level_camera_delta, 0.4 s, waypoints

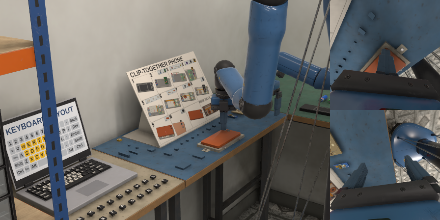R 383 640 1794, 0 100 0, 76 0 -65, 94. L 207 673 1709, 0 100 0, 99 0 -16, 0. Base. Camera 706, -1 33 94, 100 3 0

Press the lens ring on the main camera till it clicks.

R499499501 L500470500500500500540 B500500500
